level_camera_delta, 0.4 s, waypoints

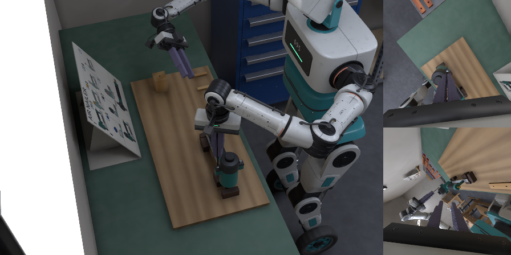R -53 1234 1302, 40 31 -86, 59 63 50, 26. L 44 1234 952, 1 100 0, -98 1 20, 3. Base. Camera 1487, -2 76 65, 100 3 0

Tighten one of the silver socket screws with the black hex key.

R500501500 L501499501500397500501 B500500500
